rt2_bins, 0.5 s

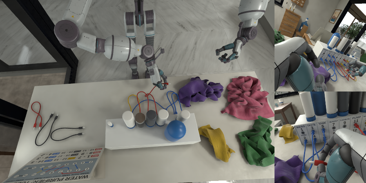R 609 132 111, 18 62 -76, 96 -29 0, 0, tips 24 43 133, 28 70 135, 9 56 78. L 476 479 189, 8 -90 -43, -98 -1 -18, 11, tips 24 -36 133, 26 -81 135, 9 -55 93. Base. Camera 1055 -42 970, -43 -2 -90, 6 100 -5

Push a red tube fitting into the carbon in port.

0 146 119 130 121 130 56 255 128 128 128 128 128 128 128 128 128 128 128 128 128 128 128 231 128 128 128 128 128 128 128 128 128 128 128 128
